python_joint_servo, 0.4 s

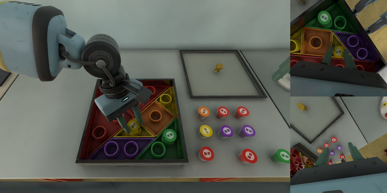R joints 140 70 -88 117 -75 104 -105, 427 -348 179, 0 0 -100, -43 -90 0, 60. L joints 139 26 -112 115 -61 60 116, 374 35 51, -28 -23 -93, -64 77 0, 34. Torso joints 330. Base. Head 0 55. Camera 211 0 419, 58 0 -82, 0 -100 0
right.servo_j([2.445, 1.223, -1.534, 2.049, -1.316, 1.808, -1.840])
right.gripper.move(0.060)
left.servo_j([2.429, 0.450, -1.955, 2.013, -1.072, 1.041, 2.032])
left.gripper.move(0.034)
torso.move(0.330)
base.move(0.000, 0.000, 0.000)
head.move(0.002, 0.958)

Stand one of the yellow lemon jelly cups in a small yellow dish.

left.servo_j([2.431, 0.452, -1.952, 2.012, -1.068, 1.045, 2.030])
left.gripper.move(0.041)
head.move(0.000, 0.956)
